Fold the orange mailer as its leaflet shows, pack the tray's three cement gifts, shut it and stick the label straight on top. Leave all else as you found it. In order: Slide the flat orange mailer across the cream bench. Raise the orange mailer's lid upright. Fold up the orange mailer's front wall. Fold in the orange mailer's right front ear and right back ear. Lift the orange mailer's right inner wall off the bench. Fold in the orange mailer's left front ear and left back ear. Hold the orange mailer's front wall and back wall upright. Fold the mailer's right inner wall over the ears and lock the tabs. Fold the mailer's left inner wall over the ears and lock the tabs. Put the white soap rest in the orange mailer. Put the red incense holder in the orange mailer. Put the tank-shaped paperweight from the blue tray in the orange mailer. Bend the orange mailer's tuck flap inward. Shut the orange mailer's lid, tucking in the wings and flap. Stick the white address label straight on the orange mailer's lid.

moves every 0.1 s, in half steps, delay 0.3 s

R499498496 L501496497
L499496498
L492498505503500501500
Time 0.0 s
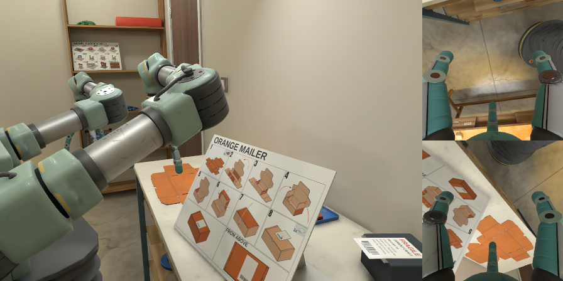C513 R465558444500600500436500577142t500418647i571541647m429541647e494511380 L382568526500600500564500423142t500582647i571459647m429459647e423522471

L480502518507498503500
L468504535513498506500
R499498498 L453506552519498511500
L437506568524498515500e477550541
L418504580529498522500e469568551
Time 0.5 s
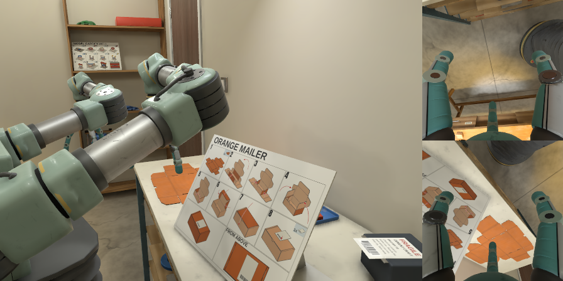C513 R465558444500600500436500577142t500418647i571541647m429541647e494511380 L381568528499600502565502424142t500582647i571459647m429459647e423523472

L403500592534500526500e459578558
L385492601539502534500e448588563
L370480608542504542500e438594562
Re499502503 L360466611543508551500e424602564
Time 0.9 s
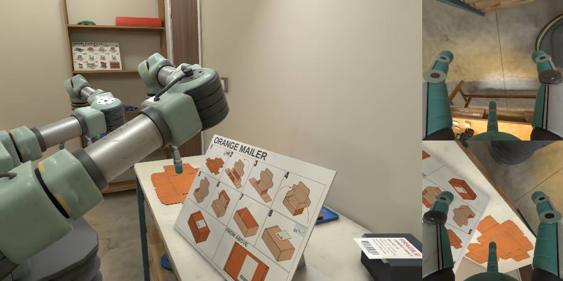C513 R465558444500600500436500577142t500418647i571541647m429541647e493511380 L369570540490598516564518426142t500582647i571459647m429459647e419530478

L356452613542514561500e412608560
L358434612540520569500e396614556
L366420609539526578500e384612549
L381406606535530587500e371610541
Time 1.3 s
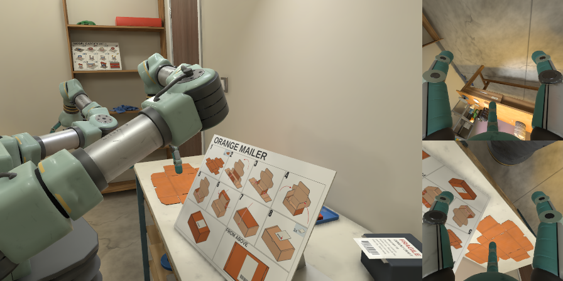C513 R465558444500600500436500577142t500418647i571541647m429541647e494511380 L347566560468587537554549432142t500582647i571459647m429459647e409544489

L403400604528536594500e359602532
L432400601521540601500e348598520
L461410597511544605500e337584510
L487428594506548604500e332568502
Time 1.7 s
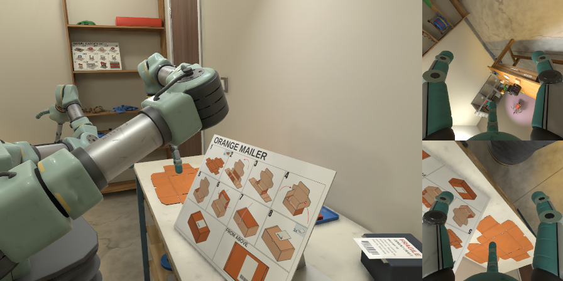C513 R465558444500600500436500577142t500418647i571541647m429541647e494511380 L324553579442556559515579440142t500582647i571459647m429459647e390562498

L504456590501550597500e330552492
L511484583501550585500e332534483
L510508574500550569500e337514477
L505522563499550553500e344494473
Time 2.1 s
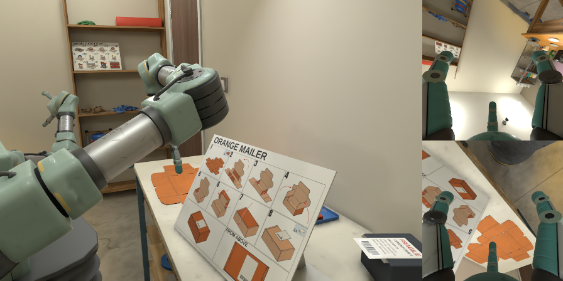C513 R465558444500600500436500577142t500418647i571541647m429541647e494511380 L317538597438515577454573449142t500582647i571459647m429459647e364576501

L501532549498548542500e353478469
L496534538496546534500e366458470
L494532528492544529500e383446471
L491528520491540523500e400432475
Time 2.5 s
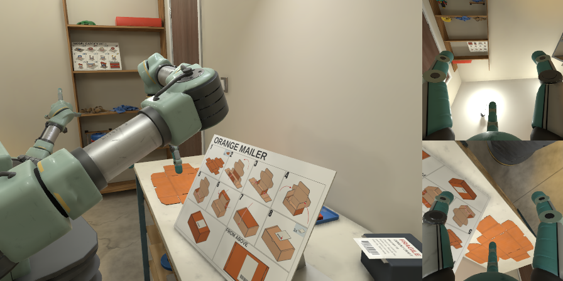C513 R465558444500600500436500577142t500418647i571541647m429541647e494511380 L319539610460495592418547467142t500582647i571459647m429459647e337579498

L490522511489536519500e418426480
L492514505489532517500e432420480
L491506501490528514500e447418484
L491500497490524511500
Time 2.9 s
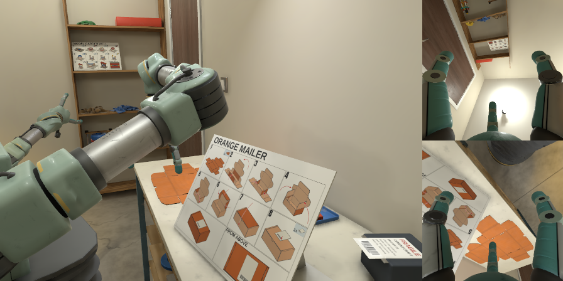C513 R465558444500600500436500577142t500418647i571541647m429541647e494511380 L319545616485494599406532487142t500582647i571459647m429459647e316572493

L492494495492520510500
L496490493492518510500
L497486492493514507500
L498484489494512506500
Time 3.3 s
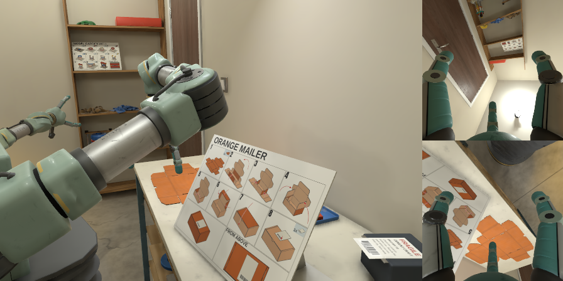C513 R465558444500600500436500577142t500418647i571541647m429541647e494511380 L318547617501499600403524501142t500582647i571459647m429459647e306559490

L501484490496510505500
L501484490498508504500
L503488491
hold
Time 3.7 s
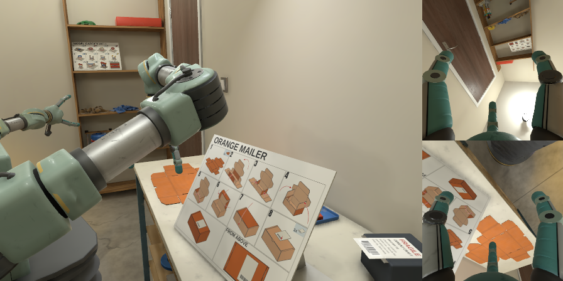C513 R465558444500600500436500577142t500418647i571541647m429541647e494511380 L318545618509502600402520508142t500582647i571459647m429459647e303548489

L501494490500502500500
hold
hold
hold
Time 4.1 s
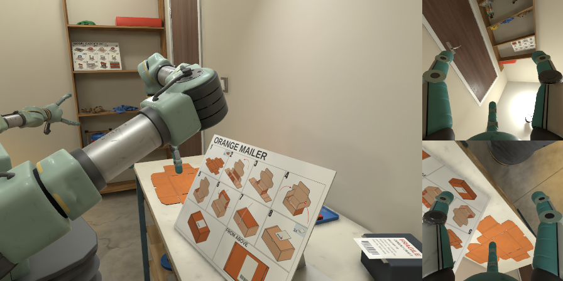C513 R465558444500600500436500577142t500418647i571541647m429541647e494511380 L319544618512503599402518511142t500582647i571459647m429459647e303543488

L499496491
hold
hold
L503498491500502500500
L511500488503504501500
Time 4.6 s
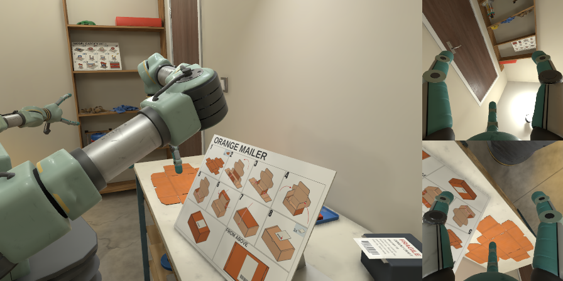C513 R465558444500600500436500577142t500418647i571541647m429541647e494511380 L319544617512503599402519511142t500582647i571459647m429459647e303543488

L520502487503508501500
L531504485504512499500
L540506484506516501500
L552510481506522501500
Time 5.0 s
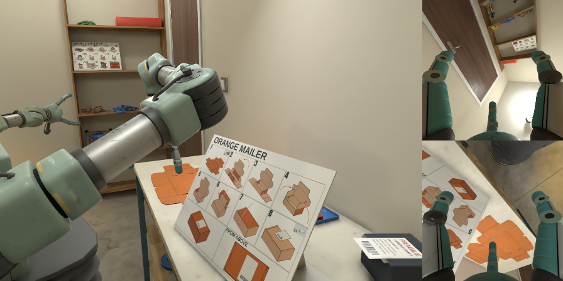C513 R465558444500600500436500577142t500418647i571541647m429541647e494511380 L319544617513503599402518512142t500582647i571459647m429459647e303543488

L566514476506526501500
L580516472507530500500
L594520468507534500500
Re499502503 L608522461507540500500e508532505
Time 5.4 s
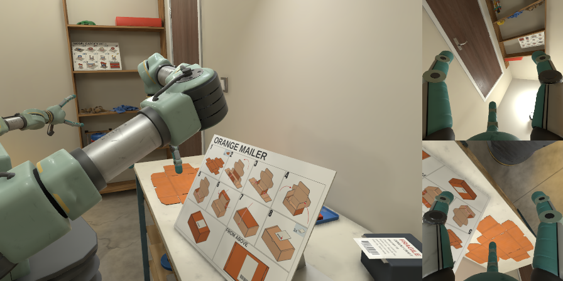C513 R465558444500600500436500577142t500418647i571541647m429541647e494511380 L326545616521501598404518521142t500582647i571459647m429459647e303545488

L623522451507546500500
L638526441507550500500
L652524429506556501500
L662522416507560503500
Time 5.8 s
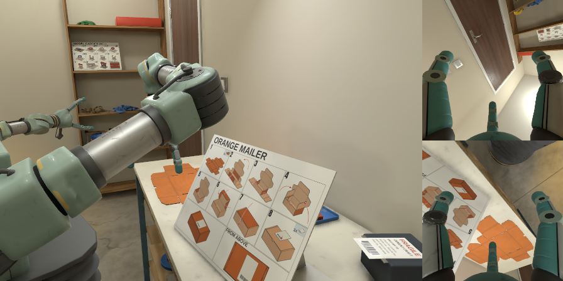C513 R465558444500600500436500577142t500418647i571541647m429541647e494510380 L341548613539497592409516539142t500582647i571459647m429459647e304548489

L674522401507564503500
L679520386506568506500e535530518
L682518372507572507500e543524522
L679514357507576510500e551518527
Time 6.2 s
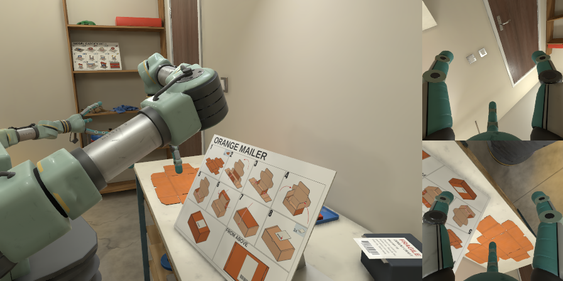C513 R465558444500600500436500577142t500418647i571541647m429541647e494511380 L367553603565494576426514565142t500582647i571459647m429459647e306554490

L675512343508578512500e555516526
L664512331508580516500e559508528
L649512322509580521500e562502529
L631512319509578525500e566492531
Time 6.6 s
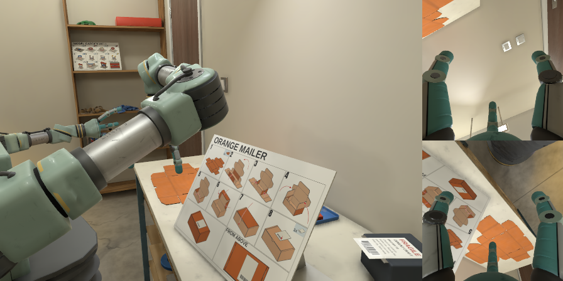C513 R465558444500600500436500577142t500418647i571541647m429541647e494511380 L398557582590495544457509590142t500582647i571459647m429459647e312558493

L609512319510576530500e564484528
L588512323513574535500e565474527
L567516332515572538500e567466526
L546518343517568541500e565462522
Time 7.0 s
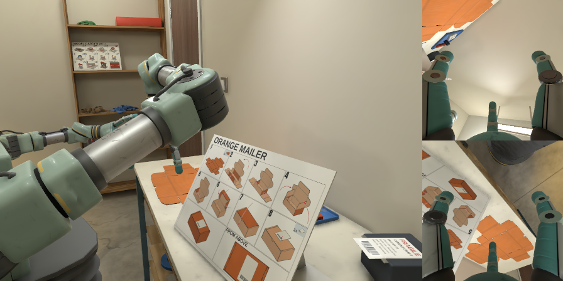C513 R465558444500600500436500577142t500418647i571541647m429541647e494511380 L425560552600504500500502600142t500582647i571459647m429459647e321559498

L527520358520562545500e564460521
L510518376521554546500e557452518
L495518393522548548500e555446512
L484516413524542549500e549442509
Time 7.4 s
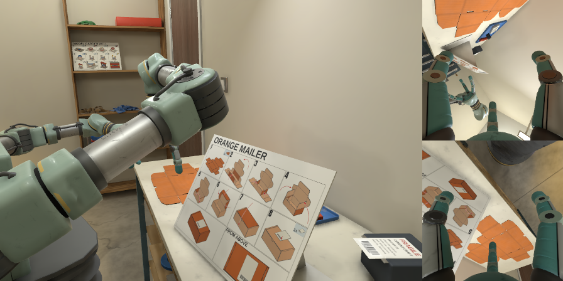C513 R465558444500600500436500577142t500418647i571541647m429541647e494511380 L437564523588526461541499591142t500582647i571459647m429459647e330554502

L473514429524536549500e548442507
L468510444526530547500e540442503
L463504457525524546500e536444500
L461502470526518543500e532444498
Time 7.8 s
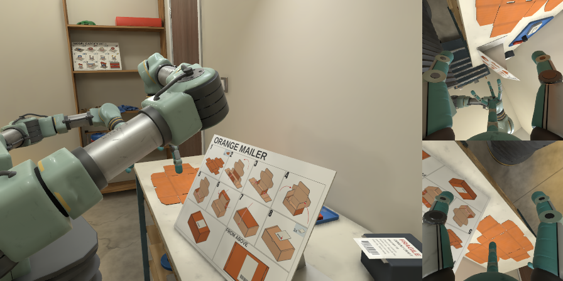C513 R465558444500600500436500577142t500418647i571541647m429541647e494511380 L437568504563552443565504576142t500582647i571459647m429459647e338545504

L460498478523514540500e529450498
L462494486523510535500e523450495
L465492490521508532500
L470492494519506528500
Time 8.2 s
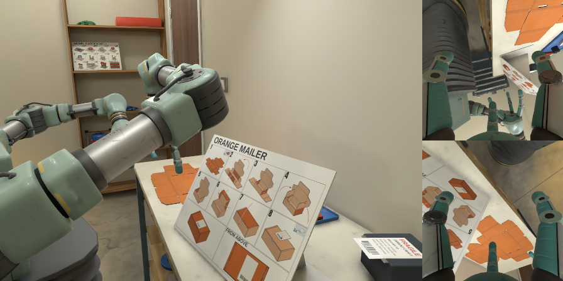C513 R465558444500600500436500577142t500418647i571541647m429541647e494511380 L431571496537574444574512566142t500582647i571459647m429459647e343536504

L473492496515504523500
L479492497514502517500
L483492499510500512500
L489494498
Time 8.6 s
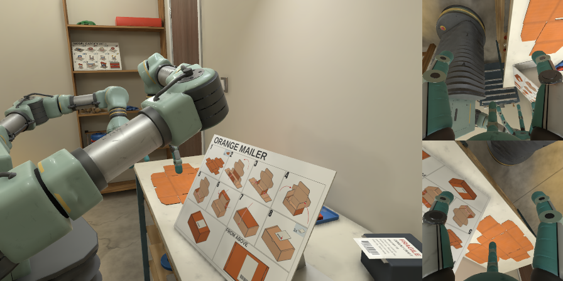C513 R465558444500600500436500577142t500418647i571541647m429541647e494511380 L424571495519586453574519564142t500582647i571459647m429459647e345528503

L493494497503500505500
hold
hold
hold
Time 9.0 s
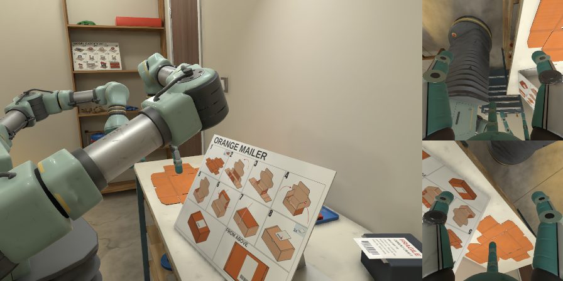C513 R465558444500600500436500577142t500418647i571541647m429541647e494511380 L421570495511590458573521565142t500582647i571459647m429459647e346525502

hold
hold
L499494496
L500494493
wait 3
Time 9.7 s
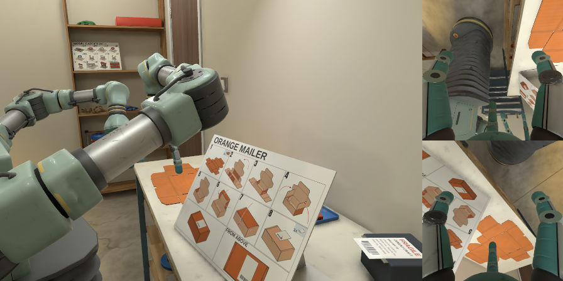C513 R465558444500600500436500577142t500418647i571541647m429541647e494511380 L420570495510591459573521565142t500582647i571459647m429459647e346525502

hold
B501502500
B503506500
B506511501
B509516501
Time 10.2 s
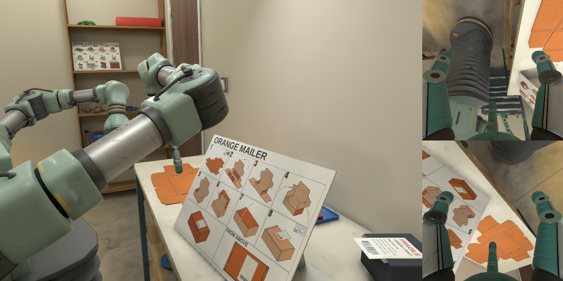C513 R465558444500600500436500577142t500418647i571541647m429541647e494511380 L421570495510591459573521565142t500582647i571459647m429459647e346525502

B512521502
B515527502
B517532502
L497498499 B519536502
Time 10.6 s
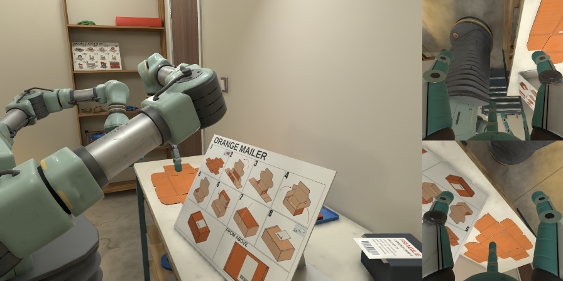C513 R464558448500600500436500577142t500418647i571541647m429541647e493511385 L419569499510591459573521565142t500582647i571459647m429459647e345525507

B522540503
B524544504
B526548504
B528552504
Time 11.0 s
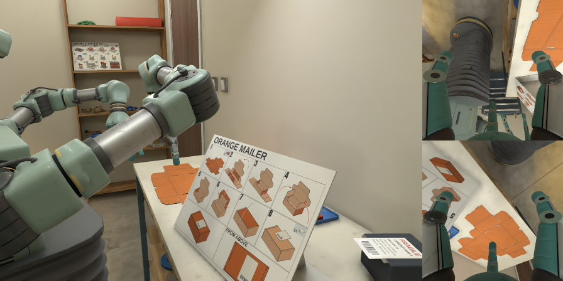C513 R461558464500600500435500576142t500418647i571541647m429541647e489511401 L416570514510591459572521566142t500582647i571459647m429459647e341525521

B530555504
B531558504
B532560504
B534562504
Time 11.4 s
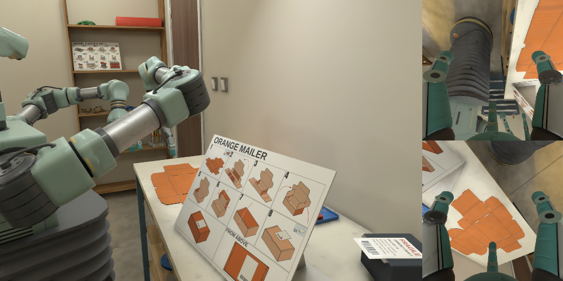C513 R455558487500600500434500575142t500418647i571541647m429541647e484511424 L409569537511591459572521566142t500582647i571459647m429459647e335525543

B535563505
B535565505
B535566505
B536566505
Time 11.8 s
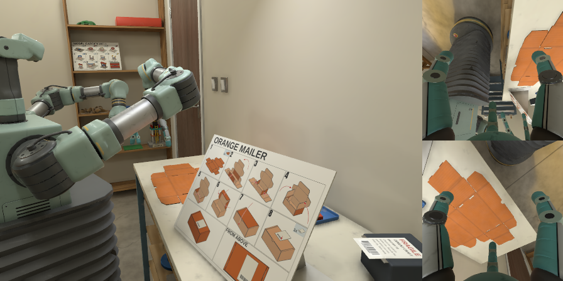C513 R447558517500600500433500575142t500418647i571541647m429541647e478511454 L401570566512591459571521567142t500582647i571459647m429459647e327525571

B536566505
B535565505
B535564504
B534563504
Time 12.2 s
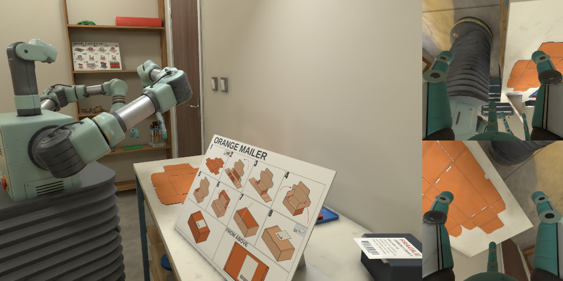C513 R439558549500600500432500574142t500418647i571541647m429541647e470511487 L391570598512591459570521568142t500582647i571459647m429459647e317525601

B533561504
B531558505
B530556504
B529553504
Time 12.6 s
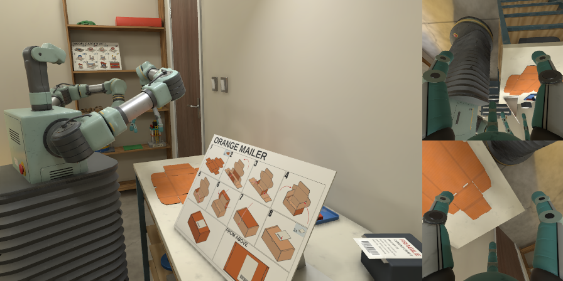C513 R430558581500600500431500573142t500418647i571541647m429541647e462511519 L382570629513591460569521569142t500582647i571459647m429459647e308525631

B527550503
B525546504
B523542503
B521538503
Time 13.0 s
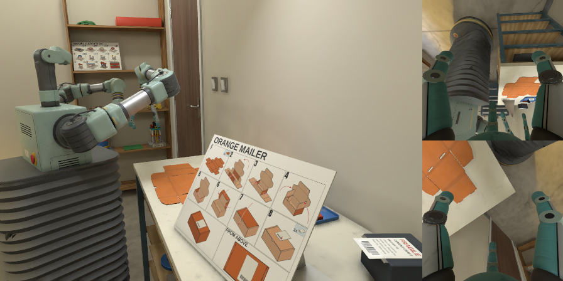C513 R422558608500600500431500572142t500418647i571541647m429541647e455511546 L373570656513591460568521570142t500582647i571459647m429459647e299525657

B518533502
B515528502
B513523502
B510519501
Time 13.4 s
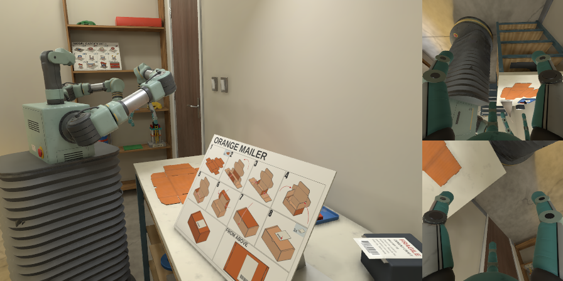C513 R415558629500600500430500571142t500418647i571541647m429541647e449511568 L366570676514591460567521571142t500582647i571459647m429459647e292525677

B507514501
B504508501
hold
hold
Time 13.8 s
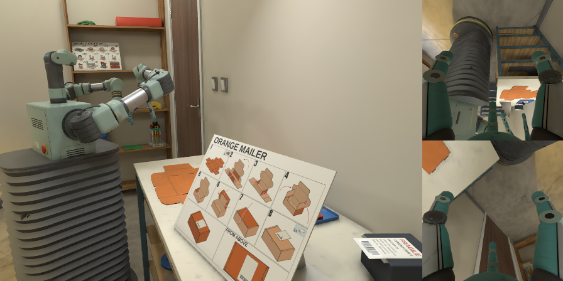C513 R411558641500600500429500571142t500418647i571541647m429541647e445511580 L362570688514591460567521571142t500582647i571459647m429459647e288525688

hold
hold
hold
hold
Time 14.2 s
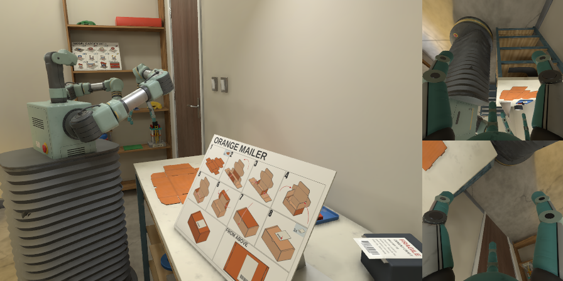C513 R411558643500600500429500571142t500418647i571541647m429541647e445511582 L361569690514591460567521571142t500582647i571459647m429459647e287525691

hold
hold
hold
E492502
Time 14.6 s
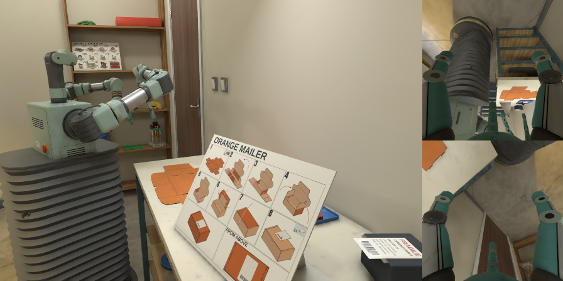C513 R410558643500600500429500571142t500418647i571541647m429541647e444511582 L361570690514591460567521571142t500582647i571459647m429459647e287525690

E470508
L499498498 E438517
E405526
E377533
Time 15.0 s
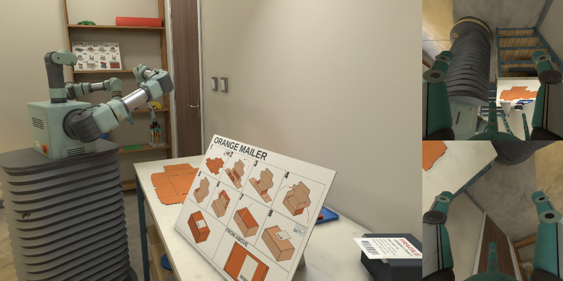C513 R411558643500600500429500571142t500418647i571541647m429541647e444511582 L361570690514591460567521571142t500582647i571459647m429459647e287525691

E358538
E350540
R499498497 E355539
E371535
